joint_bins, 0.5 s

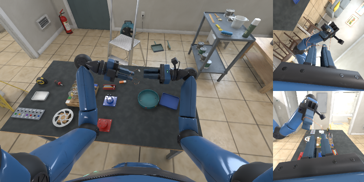R joints 5 23 96 90 -94 108, 557 -31 1181, 3 100 -4, 98 -2 18, 18. L joints 5 26 110 79 -108 -112, 518 46 1203, 0 -94 -35, 43 -31 85, 17. Torso joints 725. Base. Camera 104 3 1642, 59 2 -81, 4 -100 0

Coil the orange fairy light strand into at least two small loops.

130 117 138 128 128 58 48 128 128 128 128 128 128 52 128 128 128 128
